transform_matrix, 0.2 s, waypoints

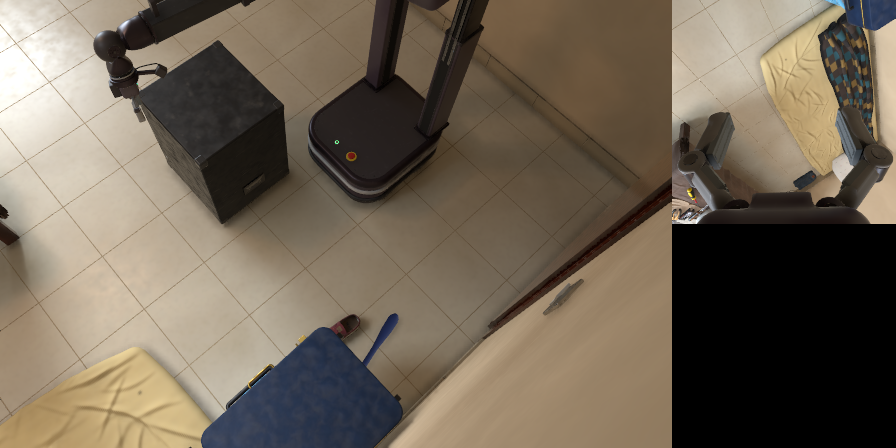R 952 -43 1254, 10 36 -93, 35 86 37, 70. Camera 1181 904 2560, -28 -26 -92, -74 67 4
matrix: -0.932 0.348 0.099 0.952 0.360 0.862 0.356 -0.043 0.038 0.367 -0.929 1.254; gripper: 0.070

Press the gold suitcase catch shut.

matrix: -0.891 0.442 0.105 0.960 0.439 0.777 0.451 0.010 0.118 0.448 -0.886 1.263
